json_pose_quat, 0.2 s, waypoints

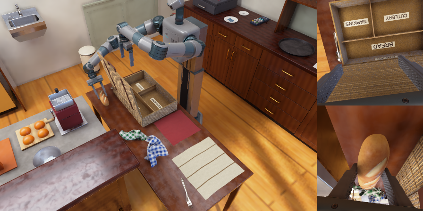R 747 -111 84, -1 67 -75, -99 10 11, 55. L 522 -25 398, 0 0 -100, 0 100 0, 128. Base. Camera 1159 1315 1403, -39 -58 -71, -82 57 -1
{"right": {"position": [0.747, -0.111, 0.084], "rotation": [0.228, -0.611, 0.707, 0.274], "gripper": 0.055}, "left": {"position": [0.522, -0.025, 0.398], "rotation": [0.001, 0.001, -1.000, -0.001], "gripper": 0.128}, "base": [0.000, 0.000, 0.000]}

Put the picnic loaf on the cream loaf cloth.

{"right": {"position": [0.750, -0.127, 0.096], "gripper": 0.053}}
